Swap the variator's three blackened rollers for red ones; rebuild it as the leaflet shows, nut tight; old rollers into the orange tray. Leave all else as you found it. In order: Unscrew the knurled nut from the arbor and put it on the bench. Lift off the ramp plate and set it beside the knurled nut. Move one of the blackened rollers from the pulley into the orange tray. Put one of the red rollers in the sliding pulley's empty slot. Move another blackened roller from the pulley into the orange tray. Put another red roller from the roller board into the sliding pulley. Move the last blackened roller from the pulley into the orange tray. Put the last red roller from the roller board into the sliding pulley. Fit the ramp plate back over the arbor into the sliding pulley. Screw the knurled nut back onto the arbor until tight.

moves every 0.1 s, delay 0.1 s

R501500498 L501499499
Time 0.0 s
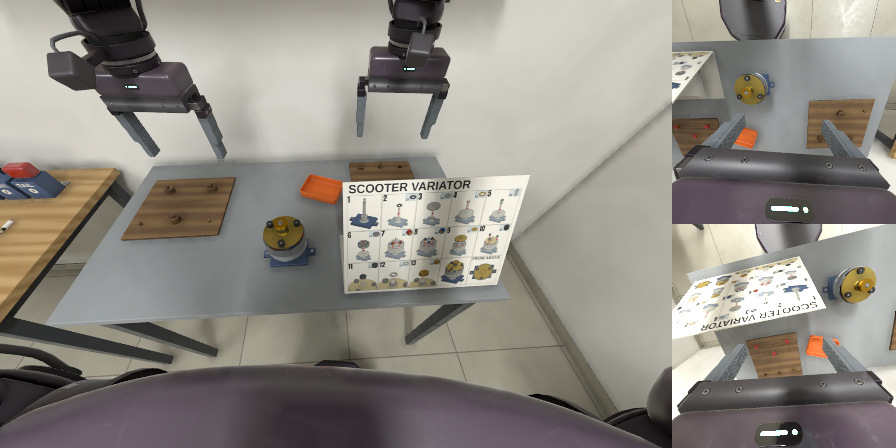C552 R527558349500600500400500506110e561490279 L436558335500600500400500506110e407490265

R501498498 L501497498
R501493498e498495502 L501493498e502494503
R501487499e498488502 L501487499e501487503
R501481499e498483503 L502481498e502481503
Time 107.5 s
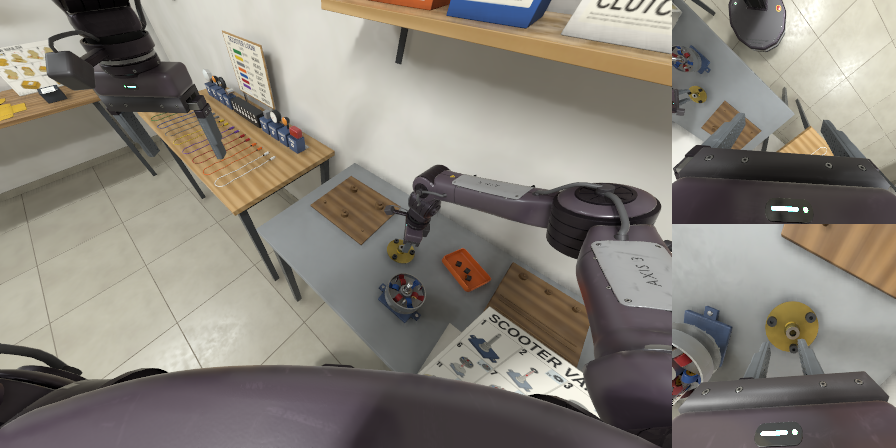C552 R562669358500600500526500597039e589562299 L436558334500600500400500506110e406489264

R501508505500499500500
hold
hold
hold
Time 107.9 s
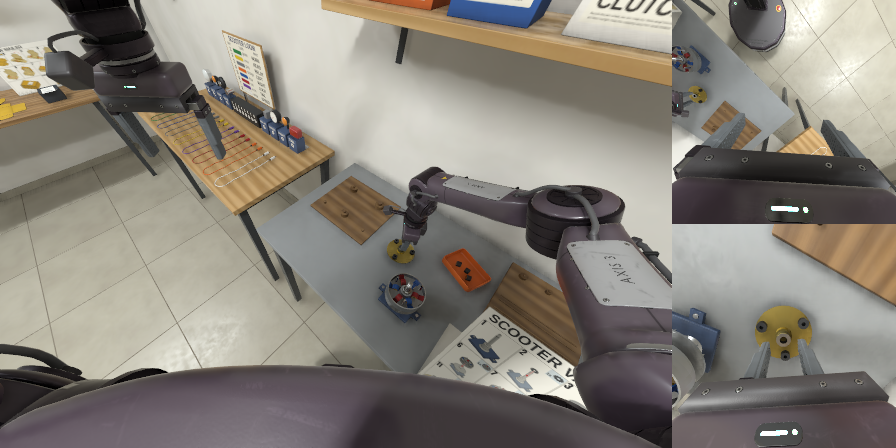C552 R562671360500600500525500597039e587563300 L436558334500600500400500506110e406489264

R500508499
R500516499
R500519498
R500517499
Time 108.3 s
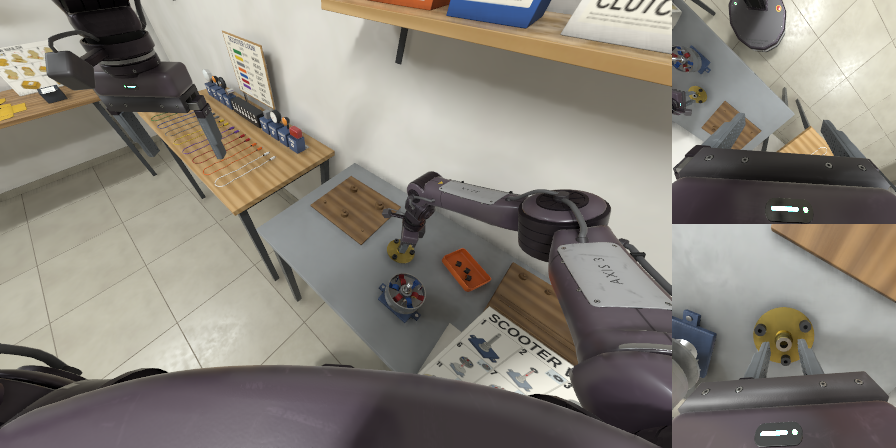C552 R562677360500600500525500597039e584567300 L436558334500600500400500506110e406489264

R500514498
R501509498
hold
R500500498
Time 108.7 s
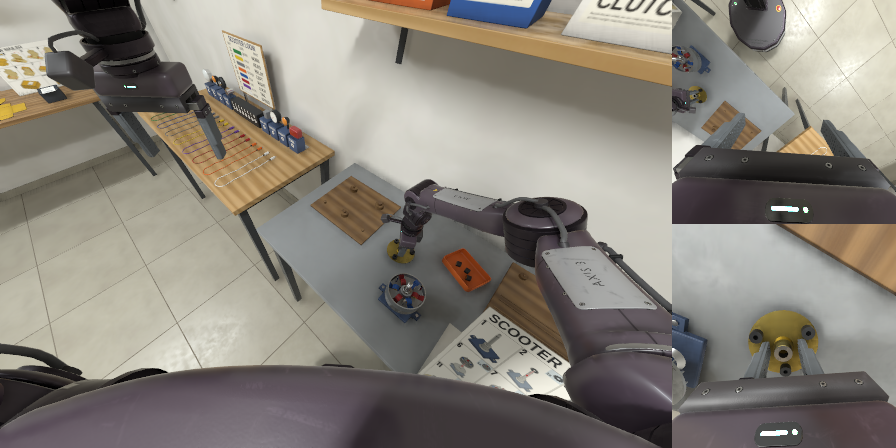C552 R562682360500600500525500597039e582570300 L436558334500600500400500506110e406489264

R501499498501500500461
hold
hold
hold
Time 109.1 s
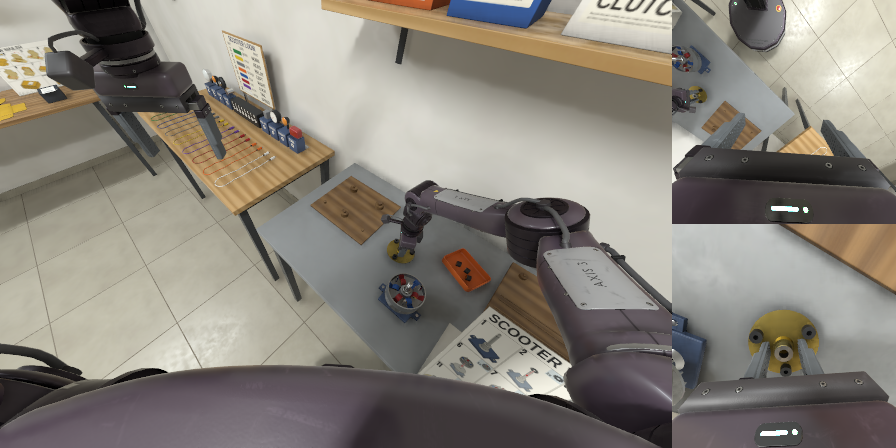C552 R562682360500600501525499597039e582570300 L436558334500600500400500506110e406489264

hold
hold
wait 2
R500499499
hold
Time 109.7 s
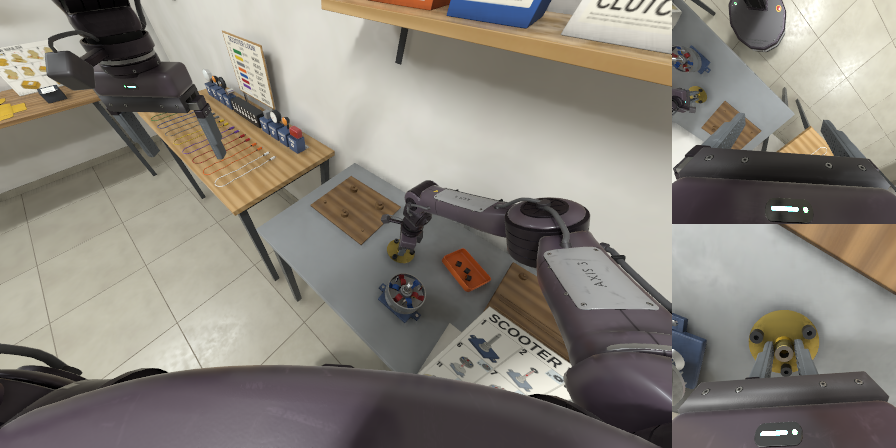C552 R562682360500600501525499597029e582570300 L436558334500600500400500506110e406489264

hold
hold
R500492498
R500484498
R500477498500499500500
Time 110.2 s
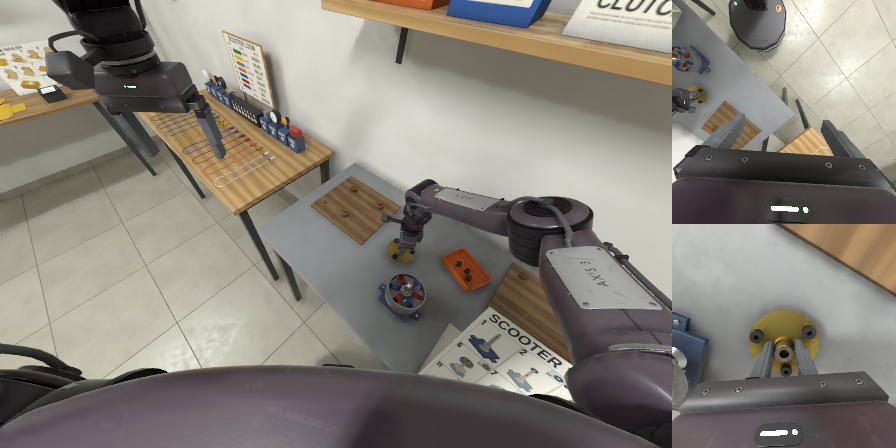C552 R562680359500600501525499597029e583569300 L436558334500600500400500506110e406489264

R500471495500497500500
R499463492500495500500
R498459488500494500500
R497458482499493500500
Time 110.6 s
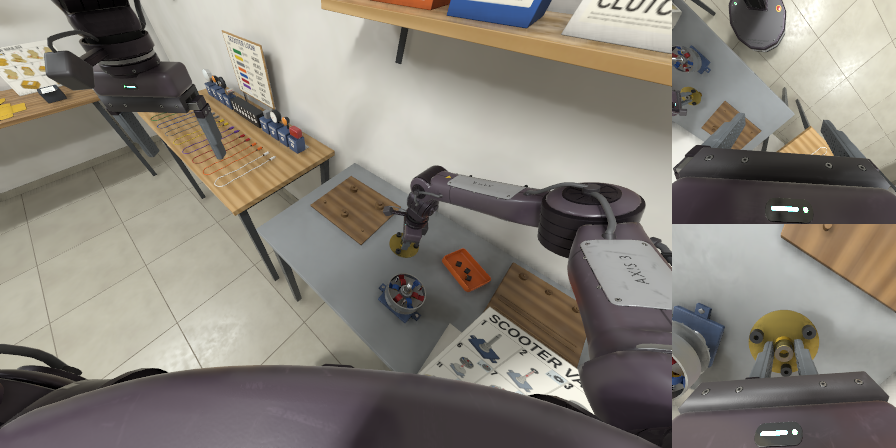C552 R561664357500600501518499598029e592558298 L436558334500600500400500506110e406489264

R496460476499493500500e518475493
R495464470500494500500
R494469464500494500500
R493475460499493500500
